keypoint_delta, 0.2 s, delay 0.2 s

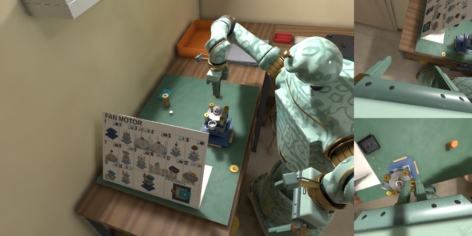R 94 678 797, -1 100 1, 43 0 90, 15. L 180 593 255, -47 86 19, 36 -1 93, 110. Base. Camera 1728, -8 72 69, 99 11 0

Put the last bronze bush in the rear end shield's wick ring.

R514510488504501502499501495 L500500500 B500500500
